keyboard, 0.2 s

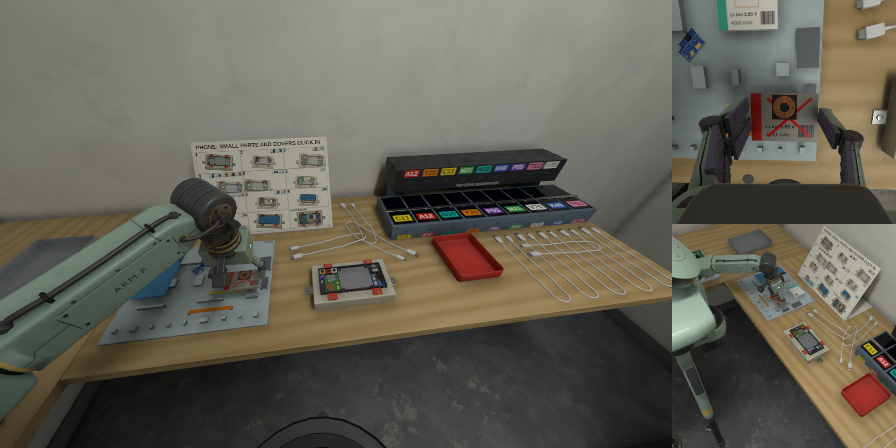R -223 442 369, -8 96 25, 99 5 13, 80. Base. Camera 518, 0 62 79, 100 0 0

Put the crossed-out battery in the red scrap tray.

> a45 f1 s4 k1 x4
